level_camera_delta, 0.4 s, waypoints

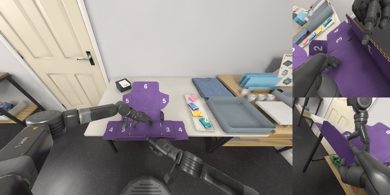R 54 615 205, -27 95 15, -58 -29 76, 1, tips 32 78 95, 31 148 91, 5 40 64, -10 38 59, -22 37 54. L -27 613 365, 2 100 1, -99 2 -11, 96, tips 15 9 122, 21 -106 124, 4 -106 125, -13 -107 122, -28 -104 102. Base. Head 0 41. Camera 1409, 0 68 73, 100 0 0

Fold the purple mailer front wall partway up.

R567515470498482495499t500500500i494487515m500500500r500499501l500500500 L498507496499501503500t501499500i500500500m501507502r500500500l500500500 B500500500
